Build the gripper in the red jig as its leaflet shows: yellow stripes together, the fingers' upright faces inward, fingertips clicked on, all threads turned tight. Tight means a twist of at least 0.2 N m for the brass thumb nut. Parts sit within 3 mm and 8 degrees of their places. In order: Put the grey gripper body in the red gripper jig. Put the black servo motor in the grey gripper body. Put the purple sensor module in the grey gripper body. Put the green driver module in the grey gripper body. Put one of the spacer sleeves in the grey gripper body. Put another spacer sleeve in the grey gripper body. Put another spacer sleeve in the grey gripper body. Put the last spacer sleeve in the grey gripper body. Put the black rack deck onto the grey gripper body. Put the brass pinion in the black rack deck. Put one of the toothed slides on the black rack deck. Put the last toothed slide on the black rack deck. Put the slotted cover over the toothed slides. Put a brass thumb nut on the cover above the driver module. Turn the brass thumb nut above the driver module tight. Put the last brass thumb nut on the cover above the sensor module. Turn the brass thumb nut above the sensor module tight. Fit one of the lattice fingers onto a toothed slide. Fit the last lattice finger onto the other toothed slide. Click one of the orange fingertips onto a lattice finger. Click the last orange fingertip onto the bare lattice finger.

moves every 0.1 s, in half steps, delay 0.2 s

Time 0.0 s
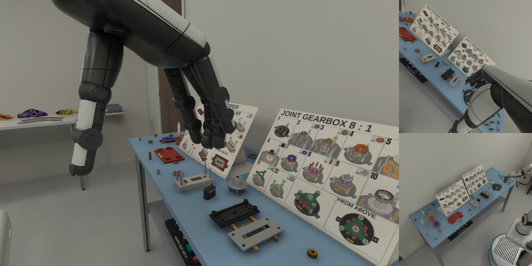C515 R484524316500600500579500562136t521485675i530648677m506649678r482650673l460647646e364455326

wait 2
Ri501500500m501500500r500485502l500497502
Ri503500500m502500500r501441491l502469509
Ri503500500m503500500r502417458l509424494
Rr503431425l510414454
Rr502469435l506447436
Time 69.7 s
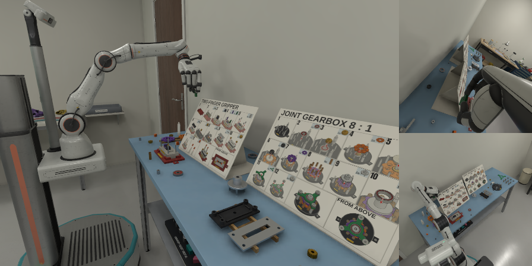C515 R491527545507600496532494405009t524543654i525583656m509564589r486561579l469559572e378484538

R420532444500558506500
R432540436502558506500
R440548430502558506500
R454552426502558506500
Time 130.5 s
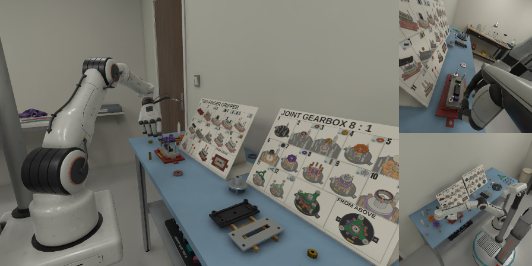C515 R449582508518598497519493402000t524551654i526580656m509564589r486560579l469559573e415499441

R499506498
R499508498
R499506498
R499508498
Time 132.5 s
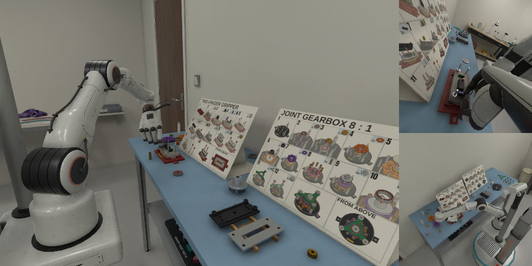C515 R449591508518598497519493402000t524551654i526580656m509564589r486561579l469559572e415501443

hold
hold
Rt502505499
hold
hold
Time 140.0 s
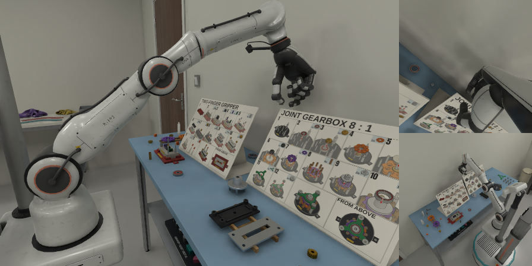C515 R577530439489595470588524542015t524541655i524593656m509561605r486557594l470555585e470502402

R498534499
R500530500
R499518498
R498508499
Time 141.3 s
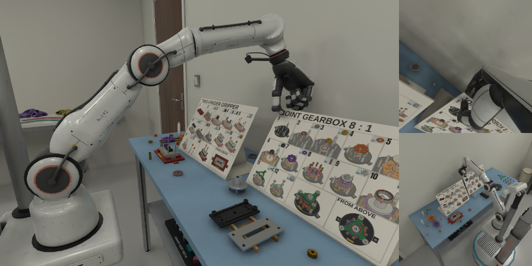C515 R576539439489595471588523542006t524548655i525588657m509561605r486557594l470555585e464495400

Rt500502500i500495500
Rt500503500i500495500
Rt500504500i501495500
Rt500504500i501495500
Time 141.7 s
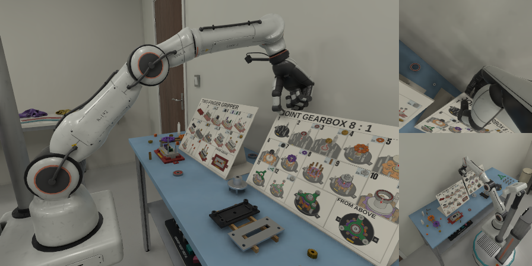C515 R576539439489595471588523542001t524549655i525582657m509561605r486557594l470555585e464495400

Rt500504500i501495500
Rt500500499i500499499
Rt500502498i500497498m500500499r500500498l500500498
Rt501506496i501495496m500500496r500500496l501500496
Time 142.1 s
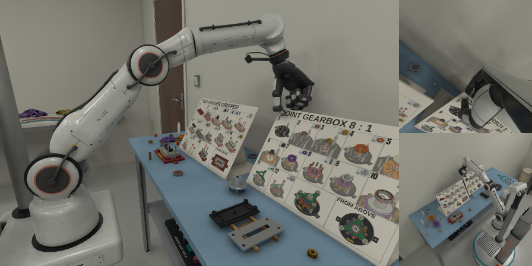C515 R576539439489595471588523542000t524553655i527576657m509561605r486557594l470555585e464495400

Rt502511495i502490495m500500495r500500496
Rt501510496m500500495r500500496l501501496
Rm500500495r500500496l501501496
Rm500500496r500500496
R499498496m500500496r500501496l500501497
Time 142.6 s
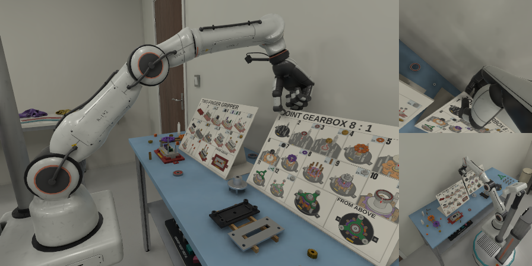C515 R576539439489595471588523542000t525554654i527575656m509561600r486557589l470556581e464495400

R501498496m500500496r500501496l500501497
R502498493
R504498491m500501496r499501496l500501497
R505498488
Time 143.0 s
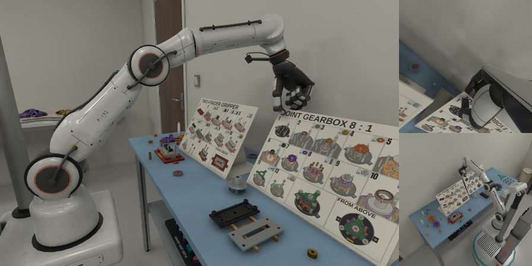C515 R577539439488595471588524542000t525554654i527575656m509562594r487558584l470557576e465495400

R505498488
R505498488m500502498r500502499l500501499
R505498488
R505498488
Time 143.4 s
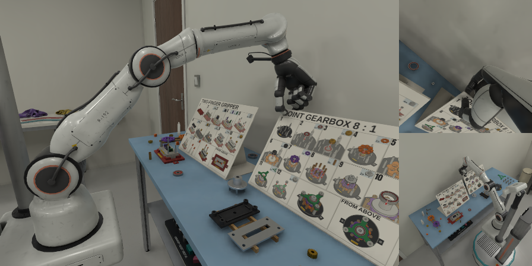C515 R578539437488595471588524542000t525554654i527575656m509563590r486558581l469558573e466496399

R503498489r499502499
R503498489
R505498488
R505498490500502500500
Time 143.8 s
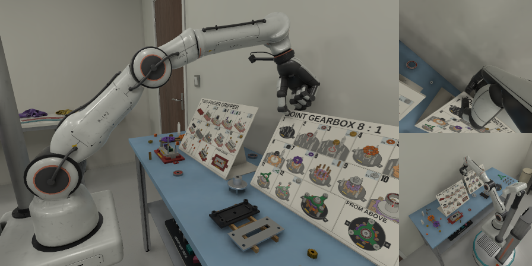C515 R579539434488595471588524542000t525554654i527575656m509564589r486561580l469559572e467496399

R504498491
R503498489
R504498486
R505498488
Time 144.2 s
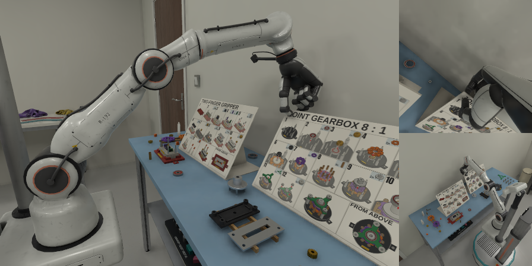C515 R580539433488595471588524541000t524554654i527575656m509564589r485561580l469559572e468498398

R504498491
R502498491
R502498491
R502498493
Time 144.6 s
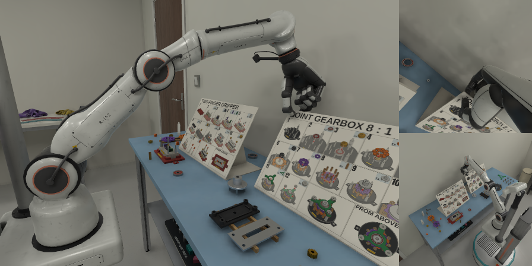C515 R582539431488595471588524541000t524555654i527575656m509564589r485561580l469559572e469498398

R501498496
hold
R499498498
hold
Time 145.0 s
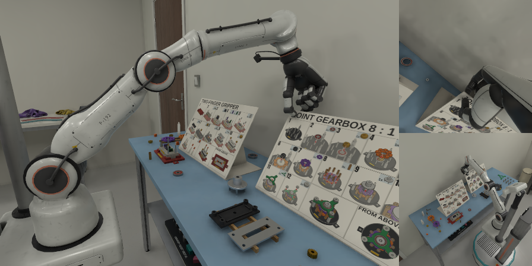C515 R582539429488595471588524541000t524555654i527575656m509564589r485561580l469559572e469499397

hold
Rt501507497i500494497
Rt500502499i500498499
Rt500499500i500501500
Rt500499500
Rt500498500i500502500
Rt500497500i500502500
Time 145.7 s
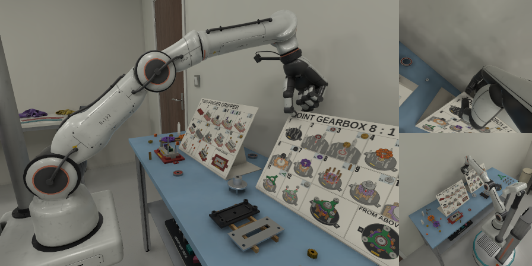C515 R582539429488595471588524541000t524554654i527576656m509564589r485561580l469559572e469499397

Rt500494500i499508500m500499503r500499502l500499502
Rt500489501i498513500m500499508r500500505l500500504
Rt500492500m500499508r500498505l501497507
Rt500496500m500500509r500497509l501499504
Rm499499508l501498506
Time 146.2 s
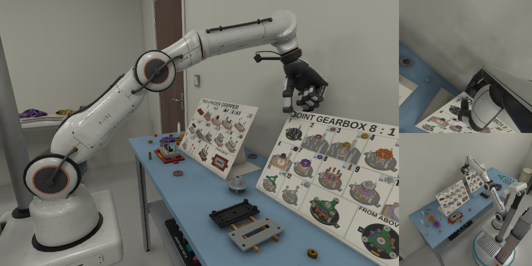C515 R582539429488595471588524541005t524547654i526584656m509563592r486560582l468559574e469499397

Rm499499507r500501505l501499505
Rr500500503l501498504
Rm500500502r500500503l501500502
Rr500499502l501500501
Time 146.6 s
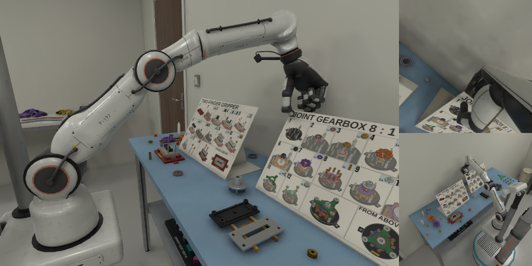C515 R582539429488595471588524541012t524543654i525591656m509562603r486558591l469556582e469499397

hold
hold
R500486500501500498500
R502472499503500495500
R502462501504498493500
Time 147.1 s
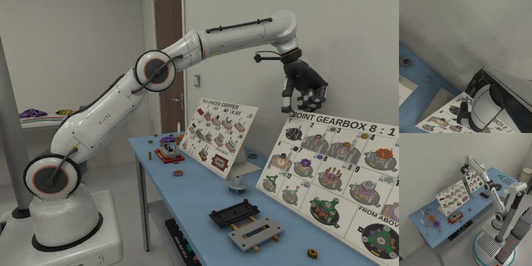C515 R582539429488595471588524541012t524543654i525591656m509562605r486557594l470556584e469499397

R501464504504494493500
R494470508501486496500
R489476513499478498500
R485482521500470500500
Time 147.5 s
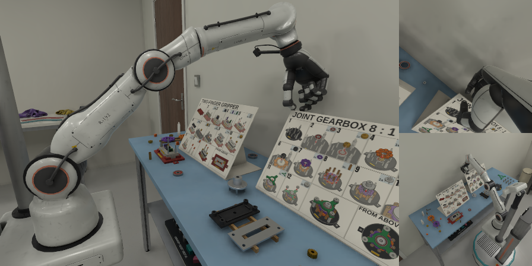C515 R583532431494596473588518545012t524543654i525591656m509562605r486557594l470556584e469498397

R482484524500464500500
R479486529502460499500
R480488531502456499500
R482494530500454500500
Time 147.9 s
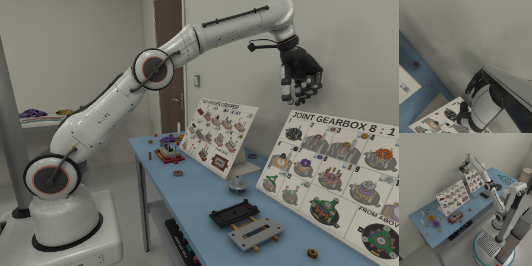C515 R581528435500596472577519561012t524543654i525591656m509562605r486557594l470556584e468497397

R482500530500456500500
R480504531502456499500
R477506529502454501500
R477514529502452501500
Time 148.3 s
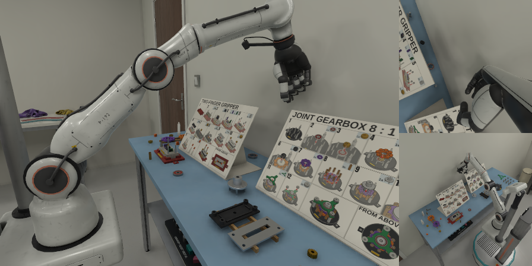C515 R578527443511596473549518585012t524543654i525591656m509562605r486557594l470556584e468497397

R476524532502450501500
R473538535502448499500
R473552535500446500500
R477560529501454502500
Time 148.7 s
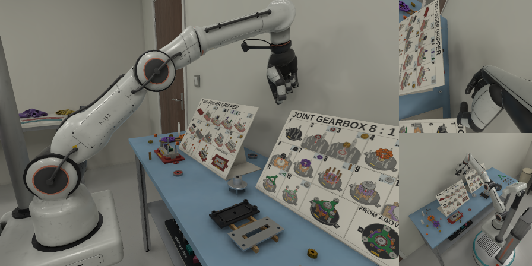C515 R574530449519596479519517597012t524543654i525591656m509562605r486557594l470556584e469499398

R486566523501464504500
R495556512502480501500
R501542504502492501500
R501518498
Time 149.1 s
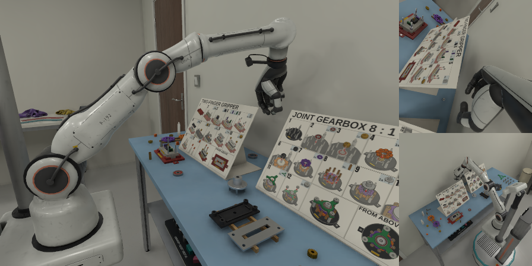C515 R570542456526596487484518597012t524543654i525591656m509562605r486557594l470556584e469499399

R501506498500500500500
hold
hold
hold
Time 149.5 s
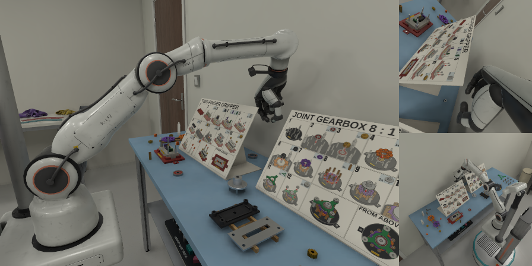C515 R571549457526596488481517597012t524543654i525591656m509562605r486557594l470556584e470500399

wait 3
R499506498501500502500
R503516497499500502500
R508528498497500503500
R510538497497500503500
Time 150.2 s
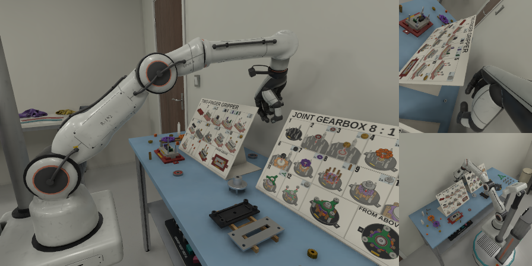C515 R571550457525596488480517597012t524543654i525591656m509562605r486557594l470556584e470500399

R510538497
R510536497498500501500
R510536497
R512540497499498496500
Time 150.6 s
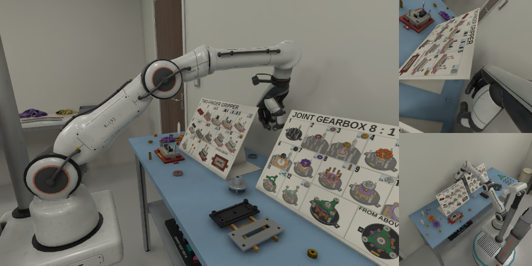C515 R573558456523596486480519596012t524543654i525591656m509562605r486557594l470556584e473504400

R512544497500498492500
R512546497499498490500
R509546495502498485500
R507546494505498480500
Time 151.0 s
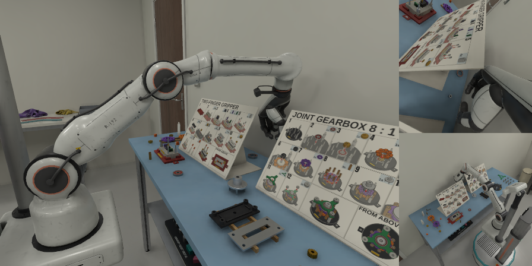C515 R576569456527595485480521596012t524543654i525591656m509562605r486557594l470556584e473504400

R500538492509498479500
R493536491512498478500
R489534491515498479500
R486536494513500482500
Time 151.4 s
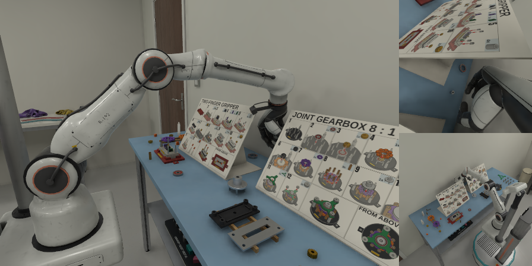C515 R578578455540591491482518597012t524543654i525591656m509562605r486557594l470556584e466495396

R489534497511502487500
R492532500510502491500
R497524503507502494500
R499516502
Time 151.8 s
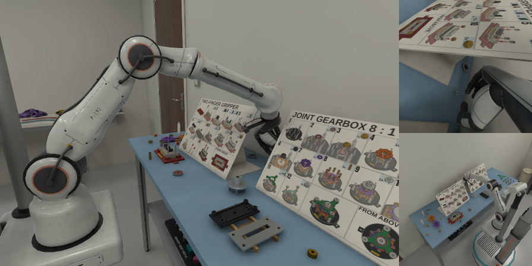C515 R576585455549587497484512598012t524543654i525591656m509562605r486557594l470556584e461491394

R499506502
R498502501
hold
hold
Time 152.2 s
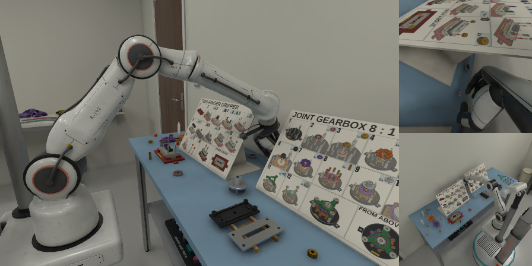C515 R576588456550586498485511598012t524543654i525591656m509562605r486557594l470556584e461490394

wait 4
R498500501502502499500
R499502502502504501500
R502506506502506501500
R502510508502508501500
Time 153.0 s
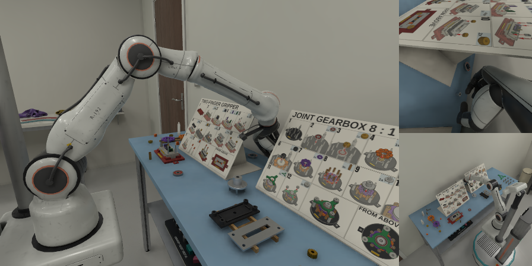C515 R576589456550587498486510598012t524543654i525591656m509562605r486557594l470556584e461490394

R502514508502510501500
R502516508503512503500
R500520508505512503500
R502520508504510501500
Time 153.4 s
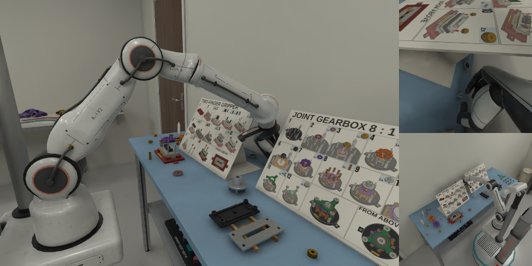C515 R577591458548587497492508599012t524543654i525591656m509562605r486557594l470556584e462491395

R500520506502508499500
R499518504502506499500
R499514502
R499508498
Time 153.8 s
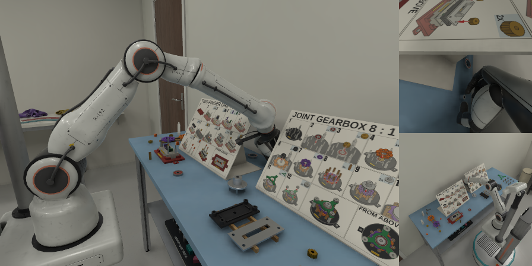C515 R577597460547588495500506600012t524543654i525591656m509562605r486557594l470556584e463493397

R499504498
hold
hold
Rt500502501i500498501
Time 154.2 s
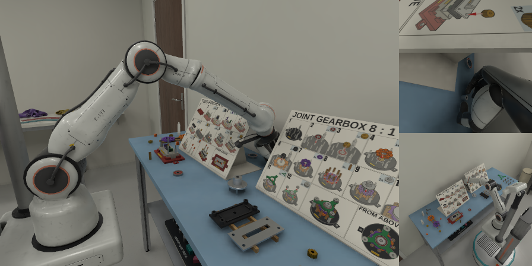C515 R577598460547588495500505600012t524543654i525591656m509562605r486557594l470556584e464493397

Rt500508500i500492501
Rt500503500i500495501
Rt500502499i500498499m500500499r500500499l500500499
Rt501504498i501497498m500500496r500500496l500500497
Rt501506497i501495497m500500495r500500496l501500496
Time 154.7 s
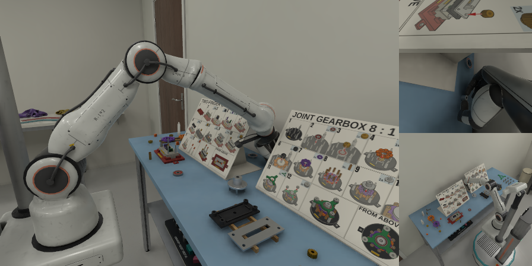C515 R577598460547588495500505600005t524548655i525586657m509562605r486557594l470556584e464493397

Rt501505498m500500495r500500496l501501496
Ri500497500m500500496r500500496l501501496
Rt500500501i500500501m500500496r500501496
Rt500501501m500500496r500501496l500501497
